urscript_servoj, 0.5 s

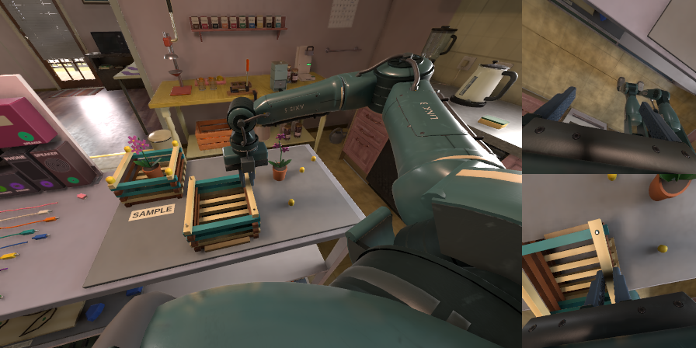R joints 106 47 -112 110 -83 77 78, 433 -199 141, 0 0 -100, -31 -95 0, 15. L joints 140 92 -130 132 -84 99 -139, 297 358 190, -1 0 -100, -1 -100 0, 110. Torso joints 431. Base. Head -31 43. Camera 100 -43 514, 62 -38 -68, -52 -85 0
servoj([1.8551, 0.8172, -1.9487, 1.9139, -1.4437, 1.3518, 1.3632]) # right
rq_move(221) # right
servoj([2.4481, 1.6007, -2.2690, 2.3099, -1.4623, 1.7246, -2.4206]) # left
rq_move(0) # left
set_torso([0.431])
set_base([0.000, 0.000, 0.0000])
set_head([-0.5481, 0.7502])

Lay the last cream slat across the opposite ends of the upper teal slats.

servoj([1.8240, 0.8131, -1.9615, 1.9112, -1.4734, 1.3241, 1.3695]) # right
rq_move(255) # right
set_base([0.000, 0.000, 0.0001])
set_head([-0.5500, 0.7502])
